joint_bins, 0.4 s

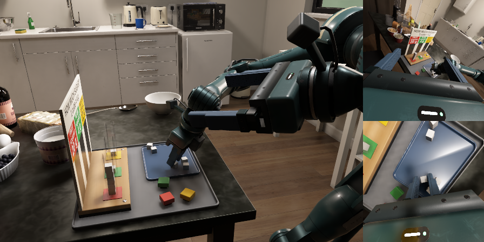R joints 63 32 -74 97 -138 98 97, 528 -180 36, 33 -27 -90, -62 -78 1, 23. L joints 35 35 -14 133 -128 66 25, 481 116 316, 74 -63 -22, -60 -78 20, 110. Torso joints 307. Base. Camera 572 501 454, -9 -91 -40, -99 10 -2

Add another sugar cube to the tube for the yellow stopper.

126 129 127 125 126 124 127 54 128 128 128 128 128 128 128 255 128 128 128 128
